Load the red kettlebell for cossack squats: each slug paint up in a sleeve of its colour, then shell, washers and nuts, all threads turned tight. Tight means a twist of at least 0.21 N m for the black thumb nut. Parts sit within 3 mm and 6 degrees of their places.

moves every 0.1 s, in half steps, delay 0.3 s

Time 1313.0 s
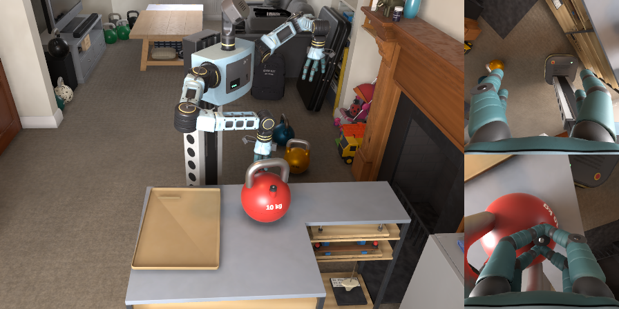C534 R538740583500600500536500593000t520500626i519506631m481502627r481496630e463676573 L605683697500600500440500420112t519566631i519434631m481434631r481566631e593643771

Ri500464471
hold
R498500500500516498500
R498500500500544498500e502494500
R498500500500572500500
R496500499500588500500
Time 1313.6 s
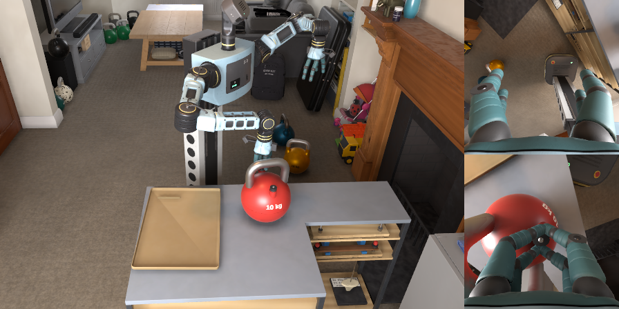C534 R538740583500600500539500592000t520500626i519507632m481502627r481495630e463677573 L605683697500600500440500420112t519566631i519434631m481434631r481566631e593643771

R495500497500578500500
R493500497500552500500
Rm500474481
R496500501
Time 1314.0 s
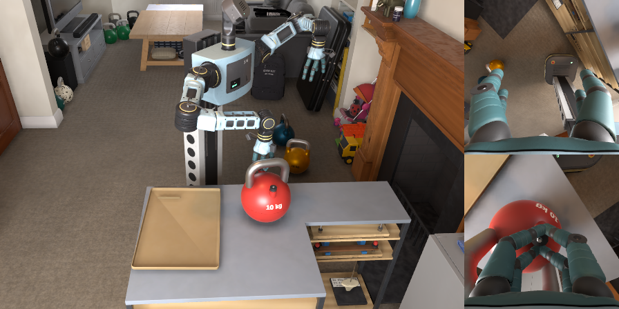C534 R539739584500600500568500573000t519500626i519507632m481501626r481495631e463676573 L606683698500600500440500420112t519566631i519434631m481434631r481566631e593643772

hold
Rr500535472
Ri500464471r500535472
Rt499509495i500472480m500482489r500527481
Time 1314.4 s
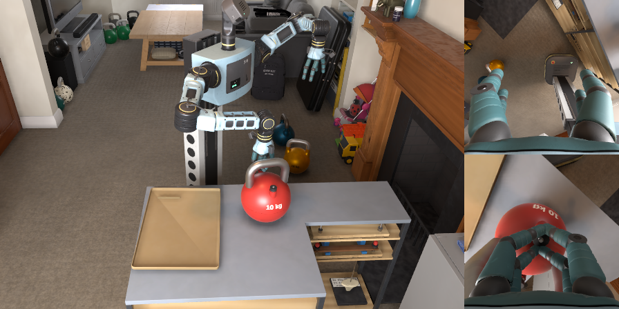C534 R538739583500600500579500561000t519500626i519507632m481501626r481493631e463676573 L605683697500600500440500420112t519566631i519434631m481434631r481566631e593643772

Rt499496502i500491494m500499500r500508494
Rt499486505i500506499m500513505r500494499
R496498501t499485505i500508500m500514505r500493499
Rt500486504i500509501m500516505
Rt500491502i500507501m500516505r500495501
Rt500497501i500503501m500513504
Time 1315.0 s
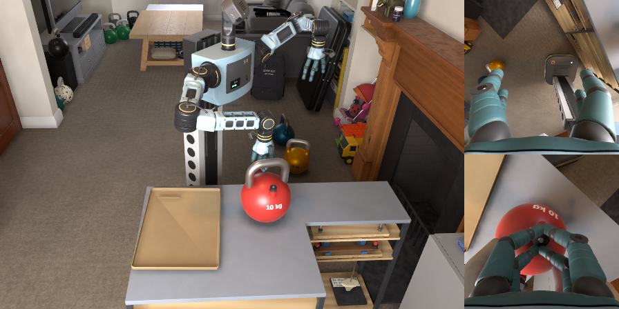C534 R538740583500600500579500561000t519494628i519508630m481502627r481491630e463676573 L605683697500600500440500420112t519566631i519434631m481434631r481566631e593643772

R500498502500496500500t500501500i500501500m500506501
R500498502500484498500t500502500i500499500m500499500
R500498500500466498500m500496499
R498500500500438500500
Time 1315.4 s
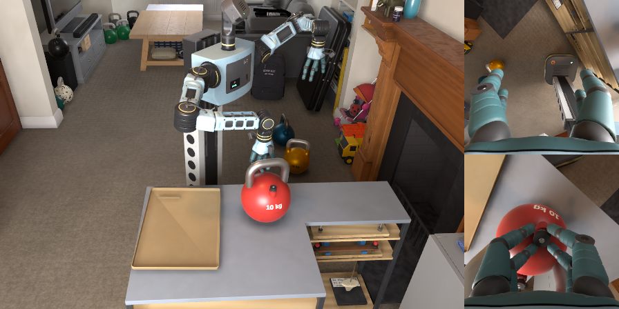C534 R538739583500600500579500561016t519483631i519516631m481518632r481485631e463676573 L605683697500600500440500420112t519566631i519434631m481434631r481566631e593643771

R498500500500416500500
R498500500500400500500
R498500500500394500500
R498498500500392500500
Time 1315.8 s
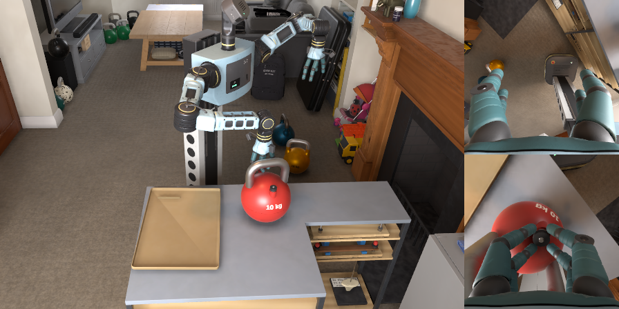C534 R538739583500600500565500576013t519485631i519515631m481516631r481485631e462676573 L605683697500600500440500420112t519566631i519434631m481434631r481566631e593643771

R498500502498398500500e506492499
R498502502500426500500
R498504502500458500500
hold
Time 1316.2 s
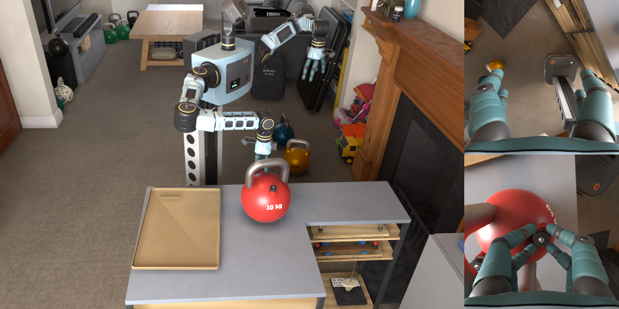C534 R538739583500600500505500600013t519485631i519515631m481516631r481485631e463676573 L605683697500600500440500420112t519566631i519434631m481434631r481566631e593643771

hold
hold
hold
Ri500491499r500509499
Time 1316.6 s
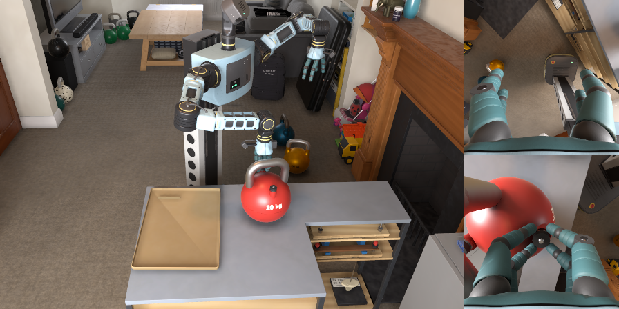C534 R538740583500600500487500599013t519485631i519515631m481516631r481485631e463675573 L605683697500600500440500420112t519566631i519434631m481434631r481566631e593643771

Ri500486495r500514495
Ri500486494r500514494
Ri500488494r500513494
Ri500487493r500514493
Ri500487492r500514492
Ri500487492r500513492
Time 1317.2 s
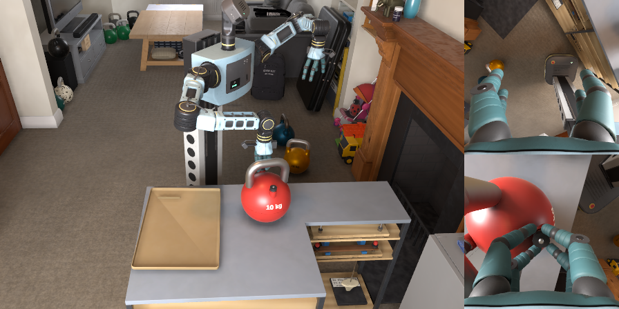C534 R538740583500600500487500599004t519485631i519506629m481516631r481494629e463675573 L605683697500600500440500420112t519566631i519434631m481434631r481566631e593643771

Ri500488492r500512492
hold
hold
hold
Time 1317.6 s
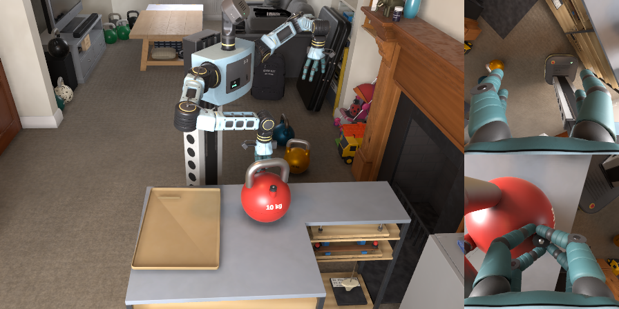C534 R538740583500600500487500599000t519485631i519499625m481516631r481501626e463675573 L605683697500600500440500420112t519566631i519434631m481434631r481566631e593643771

hold
hold
R498494500
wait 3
R498496502500514500500
R498496502500530500500
R498496502500548500500
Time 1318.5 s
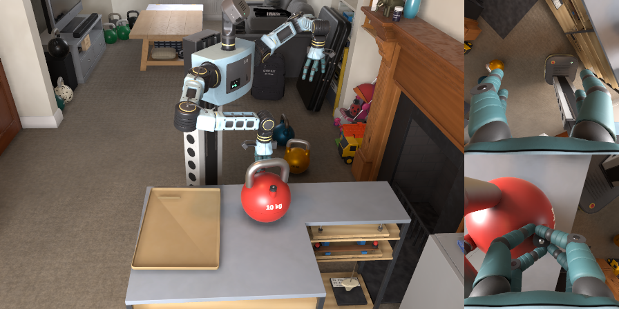C534 R538740583500600500487500599000t519485631i519498625m481516631r481502625e463675573 L605683697500600500440500420112t519566631i519434631m481434631r481566631e593643772

R498496502498558498500
R498496502498566498500
R498498500500564500500i500507504r500493504
R498500500500548500500i500507504
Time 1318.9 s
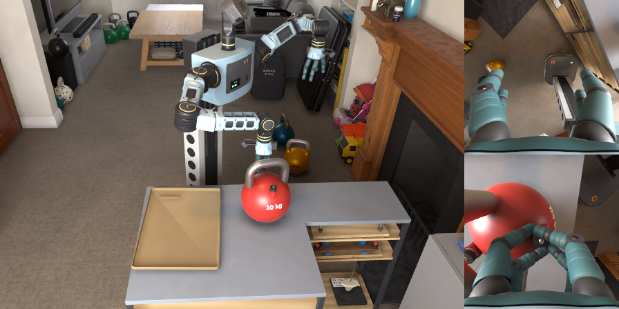C534 R538740583500600500505500600000t519484632i519495623m481516631r481506623e463676573 L605683697500600500440500420112t519566631i519434631m481434631r481566631e593643772

hold
Ri500509505r500493504
Ri500513507r500488507
Ri500514507r500486507
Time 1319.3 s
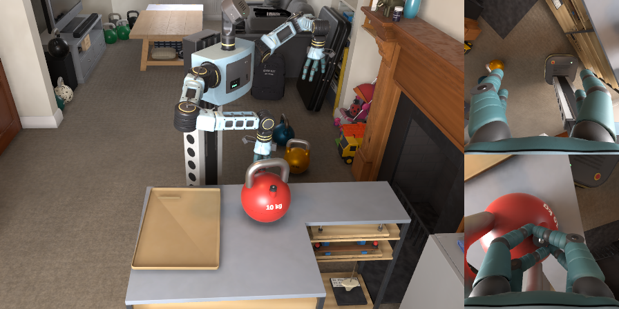C534 R538740583500600500536500593000t519484632i519495623m481517632r481505623e463676573 L605683697500600500440500420112t519566631i519434631m481434631r481566631e593643771

hold
R498502500500508500500i500514507r500486507
R498502498500524500500r500486507
R498502498500540500500
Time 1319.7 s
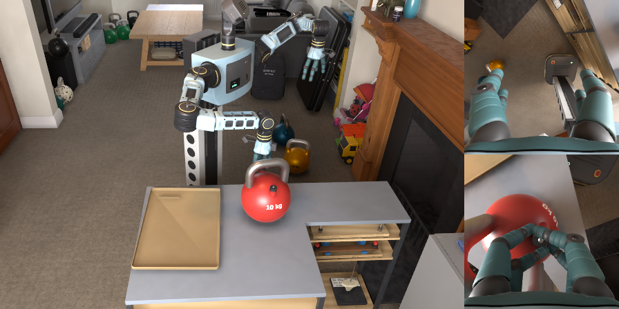C534 R538740583500600499538500592000t519484632i519495623m481517632r481505623e463676573 L605683698500600500440500420112t519566631i519434631m481434631r481566631e593643771

R498502498500554500500
R496502499500564500500
R496504501500568500500i500508505r500493504
R496506499500560500500i500504503r500491504
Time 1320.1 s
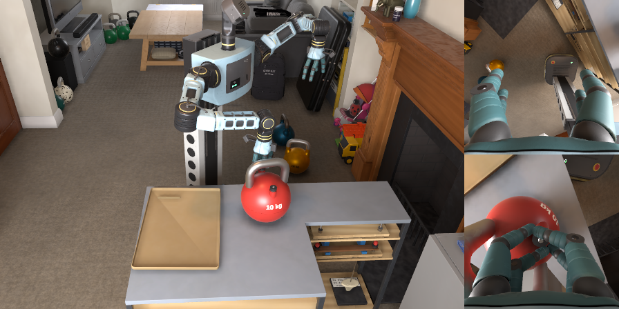C534 R538739583500600500550501587000t519484632i519495623m481517632r481504623e463676573 L605683698500600500440500420112t519566631i519434631m481434631r481566631e593643771

Ri500500501r500490504
Ri500499500r500488505
Ri500498499r500486506
hold
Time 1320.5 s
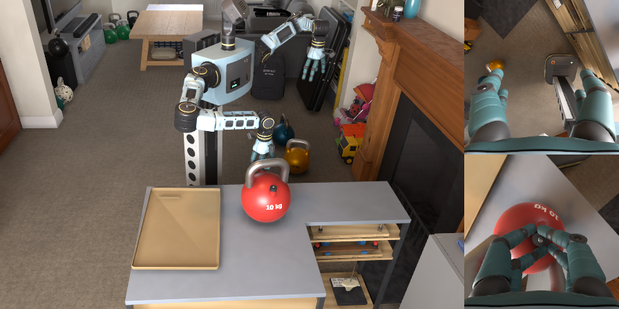C534 R538739583500600499576501565000t519485631i519501626m481516631r481503624e463676573 L605683698500600500440500420112t519566631i519434631m481434631r481566631e593643771

hold
R496498499i500501500r500499501
R496490499i500501500r500501500
R496490499t500499500m500501500r500499500
Rt500496500i500503501m500504500r500497500
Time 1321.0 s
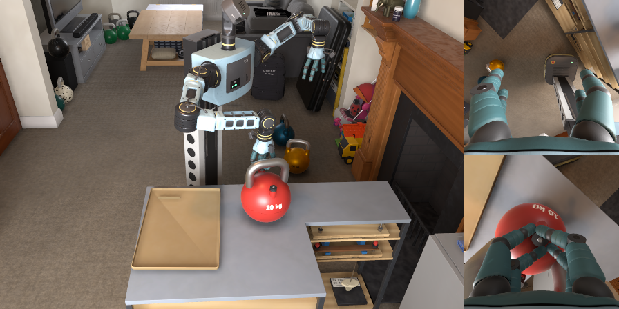C534 R538739584500600499579500561000t519485631i519499626m481516631r481501624e463677573 L606683698500600500440500420112t519566631i519434631m481434631r481566631e593643771

Rt500489500i500518504m500511500r500483504
R498498502500498500500t500491500i500521505m500509500r500479506
R494498503500488500500i500520504r500479506
R491498504500476500500
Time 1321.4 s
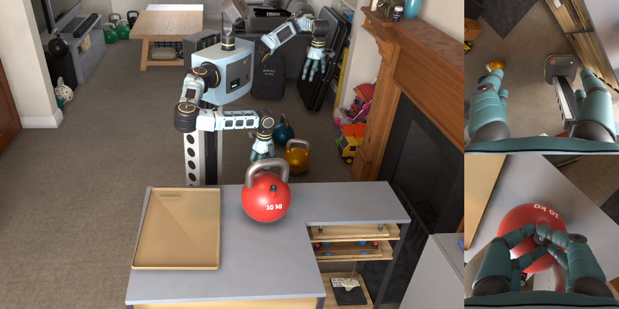C534 R538738583500600500579500561002t519483631i519501626m481517631r481499624e462676573 L605683697500600500440500420112t519566631i519434631m481434631r481566631e593643771

R485498507500462500500i500507501r500492502
R485500507500456500500
R483500507500452500500
R485500507500452500500e488492500
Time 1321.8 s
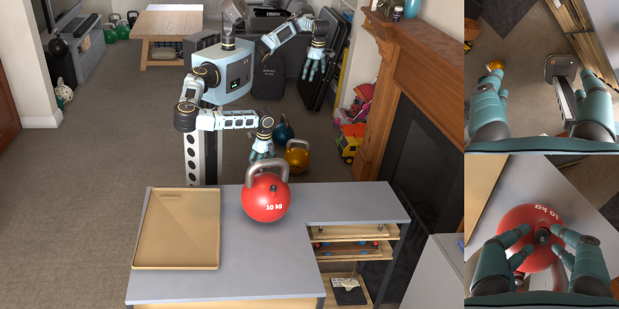C534 R537738583500600500574500567030t519475631i519522631m481525631r481478631e462676573 L605683697500600500440500420112t519566631i519434631m481434631r481566631e593643771

R485498507500452500500i500501500r500499500
R487500507500454500500
R491504504500466500500
R493508503
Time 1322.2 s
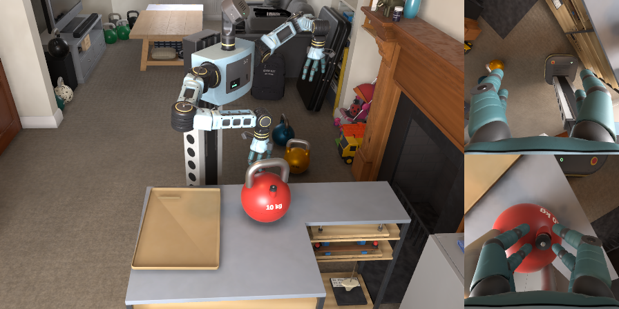C534 R535738585500600500554500584033t519475631i519524631m481525631r481476631e460676573 L605683697500600500440500420112t519566631i519434631m481434631r481566631e593643771

R496508501
R498506500
R498504500
hold
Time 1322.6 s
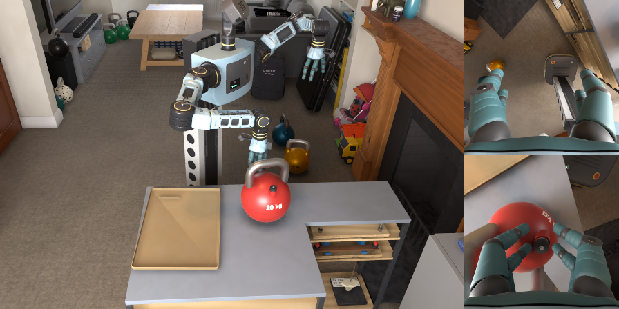C534 R534739585500600500538500592033t519475631i519525631m481525631r481475631e458675573 L605683697500600500440500420112t519566631i519434631m481434631r481566631e593643771

hold
hold
hold
hold
hold
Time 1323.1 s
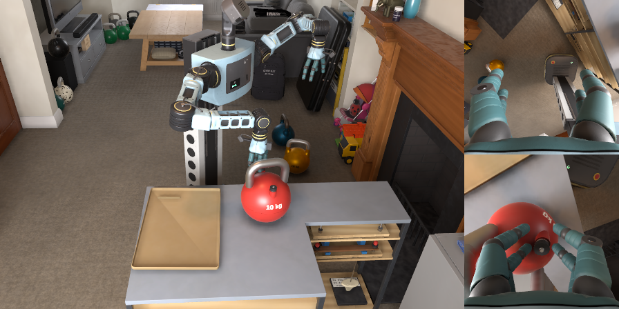C534 R533740585500600500538500592033t519475631i519525631m481525631r481475631e458675573 L605683697500600500440500420112t519566631i519434631m481434631r481566631e593643771

R498500500
hold
hold
R500500502
R502500502
hold
R500500500
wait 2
Rm500491500r500509500
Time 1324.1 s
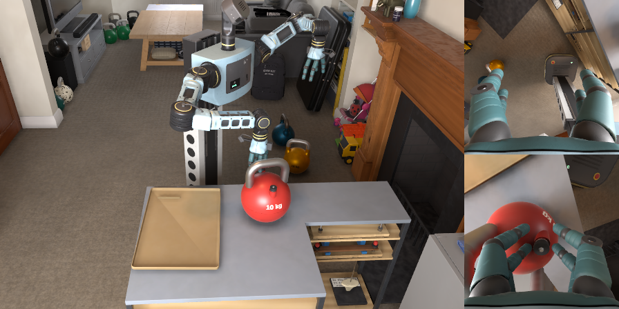C534 R534740585500600500538500592033t519475631i519525631m481525631r481475631e459676573 L605683697500600500440500420112t519566631i519434631m481434631r481566631e593643771

hold
Rm500491500r500509500
Rm500490499r500510499
Rm500489498r500511498
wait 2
